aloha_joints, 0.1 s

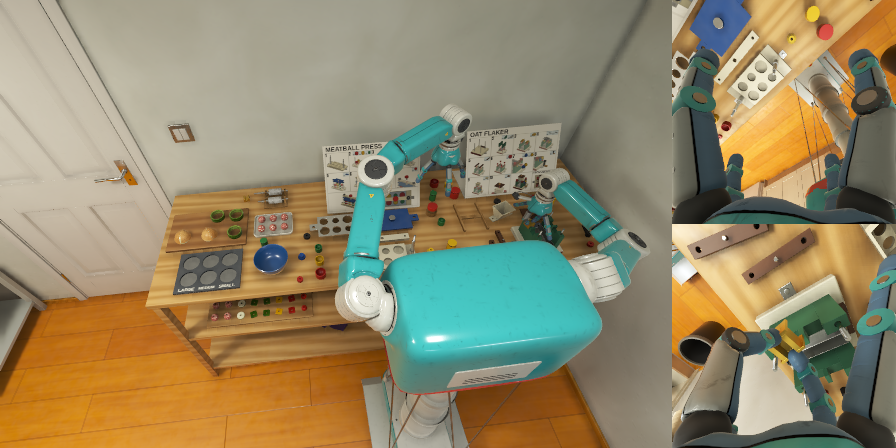R joints 30 58 -22 90 64 -99 97, 454 -451 148, 0 0 -100, 24 -97 0, 13, tips 0 -12 122, 90 0 114, 0 15 122, -96 0 109. L joints 110 13 -71 54 -76 100 -24, 468 -56 418, 0 0 -100, 0 -100 0, 126, tips 0 73 123, 73 0 123, 0 -73 123, -73 0 123. Torso joints 598. Base. Camera -356 347 1211, 65 -5 -76, -11 -99 -4
[1.919, 0.219, -1.233, 0.945, -1.319, 1.744, -0.418, 1.00, 0.000, 0.073, 0.123, 0.073, 0.000, 0.123, 0.000, -0.073, 0.123, -0.073, 0.000, 0.123, 0.529, 1.018, -0.389, 1.574, 1.124, -1.725, 1.694, 0.11, 0.000, -0.012, 0.122, 0.090, 0.000, 0.114, 0.000, 0.015, 0.122, -0.096, 0.000, 0.109, 0.598, 0.000, 0.000, 0.000]

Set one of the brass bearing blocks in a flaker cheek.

[1.919, 0.220, -1.233, 0.946, -1.319, 1.744, -0.417, 1.00, 0.000, 0.073, 0.123, 0.073, 0.000, 0.123, 0.000, -0.073, 0.123, -0.073, 0.000, 0.123, 0.563, 0.996, -0.375, 1.425, 1.093, -1.705, 1.765, 0.00, 0.000, -0.008, 0.120, 0.090, 0.000, 0.114, 0.000, 0.009, 0.119, -0.095, 0.000, 0.109, 0.598, 0.000, 0.000, 0.000]
